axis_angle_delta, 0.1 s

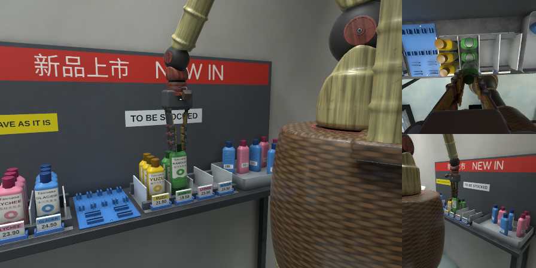R 546 0 192, 0 0 -100, -42 -91 0, 25. Base. Camera -35 662 368, 58 -80 -16, -81 -59 0

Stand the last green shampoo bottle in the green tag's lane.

position: 0.0 -0.2 0.0; gripper: 1.8
base: 0.0 0.0 0.0
